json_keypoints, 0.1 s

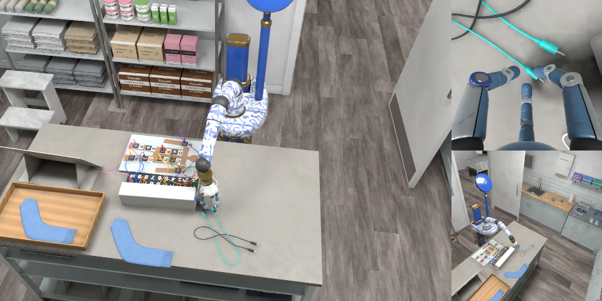R 749 -23 33, 34 23 -91, -78 -47 -41, 25, tips 0 -20 147, 18 10 147, -18 10 147. Base. Camera 1849 149 1796, -64 -7 -76, -12 99 1
{"arm": {"points": [708.2, -50.4, 142.9, 766.5, -12.2, 42.6, 731.6, -33.3, 24.3], "thumb": [0.0, -20.2, 146.7], "index": [17.8, 10.4, 146.8], "middle": [-17.6, 10.0, 146.6]}, "base": [0.0, 0.0, 0.000]}

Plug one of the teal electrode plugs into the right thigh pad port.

{"arm": {"points": [708.8, -50.3, 129.4, 767.5, -12.3, 29.4, 733.0, -33.2, 11.0], "thumb": [0.0, -20.7, 146.6], "index": [17.7, 10.3, 146.9], "middle": [-17.5, 10.3, 146.5]}, "base": [0.0, -0.2, 0.000]}
